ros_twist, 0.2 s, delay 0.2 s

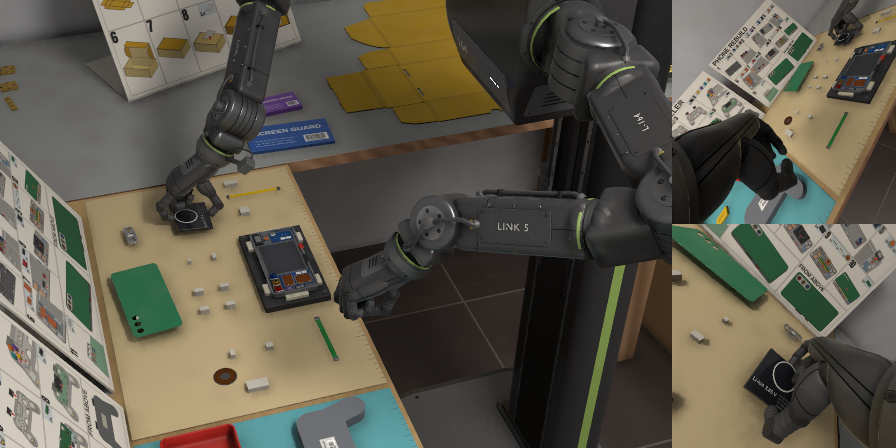R 552 -166 9, -1 1 -100, 100 -2 -1, 37, tips 13 4 95, 12 72 92, 5 36 62, -8 34 55, -18 33 50. L 396 271 127, 0 0 -100, -92 38 0, 1, tips 14 -29 91, 15 -49 92, 6 -36 62, -8 -34 55, -18 -33 49. Base. Camera 749 1248 1084, -24 -75 -61, -95 31 0

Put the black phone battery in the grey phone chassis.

right_twist: {linear: {x: -0.001, y: -0.002, z: 0.003}, angular: {x: 0.00, y: 0.00, z: 0.00}}
right_gripper: {position: 0.021}
right_thumb: {thumb_x: 0.000, thumb_y: 0.000, thumb_z: 0.000}
right_index: {index_x: -0.002, index_y: -0.006, index_z: -0.004}
right_middle: {middle_x: 0.000, middle_y: 0.000, middle_z: -0.005}
right_ring: {ring_x: 0.000, ring_y: 0.000, ring_z: 0.000}
right_little: {little_x: 0.000, little_y: 0.000, little_z: 0.000}
left_twist: {linear: {x: 0.000, y: 0.000, z: 0.000}, angular: {x: 0.00, y: 0.00, z: 0.00}}
left_gripper: {position: 0.001}
left_thumb: {thumb_x: 0.000, thumb_y: 0.000, thumb_z: 0.000}
left_index: {index_x: 0.000, index_y: 0.000, index_z: 0.000}
left_middle: {middle_x: 0.000, middle_y: 0.000, middle_z: 0.000}
left_ring: {ring_x: 0.000, ring_y: 0.000, ring_z: 0.000}
left_little: {little_x: 0.000, little_y: 0.000, little_z: 0.000}
cmd_vel: {linear: {x: 0.000, y: 0.000}, angular: {z: 0.00}}
